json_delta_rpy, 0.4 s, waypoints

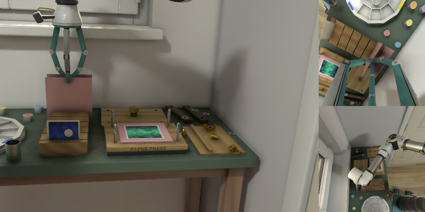R 533 -99 136, 0 0 -100, 98 20 1, 0, tips 0 -6 200, 5 4 199, -5 4 200. Base. Camera -451 -380 380, 95 2 -30, 4 -100 5

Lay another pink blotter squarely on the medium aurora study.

{"arm": {"position": {"x": 0.3, "y": 0.0, "z": 15.6}, "thumb": {"thumb_x": 0.0, "thumb_y": 8.1, "thumb_z": -2.6}, "index": {"index_x": -7.7, "index_y": -5.6, "index_z": -3.4}, "middle": {"middle_x": 7.6, "middle_y": -6.1, "middle_z": -3.4}}, "base": {"forward": 0.0, "left": 0.1, "turn_left": 0.0}}
